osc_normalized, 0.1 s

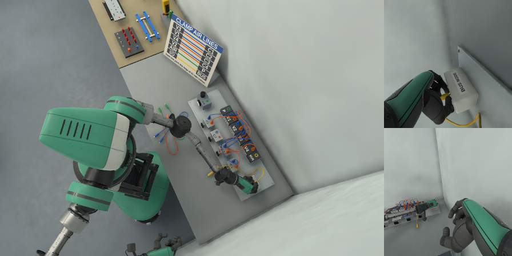R 413 -258 323, 7 70 -71, 98 9 19, 13, tips 17 27 107, 17 67 108, 6 43 74, -10 41 66, -22 39 60. L 768 97 61, 69 57 -44, -64 77 -1, 1, tips 17 -35 107, 18 -57 109, 7 -45 63, -10 -43 57, -22 -42 51. Base. Camera 482 -203 1425, -9 36 -93, 97 25 0

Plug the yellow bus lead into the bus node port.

[0.000, 0.000, 0.000, 0.000, 0.000, 0.000, 0.73, 0.000, 0.000, 0.000, 0.000, 0.000, 0.000, 0.000, 0.000, 0.000, 0.000, 0.000, 0.000, 0.000, 0.000, 0.000, 0.000, 0.000, -0.013, 0.000, 0.000, 0.000, 1.00, 0.000, 0.000, 0.000, 0.000, 0.000, 0.000, 0.000, 0.000, 0.000, 0.000, 0.000, 0.000, 0.000, 0.000, 0.000, 0.000, 0.000, 0.000]
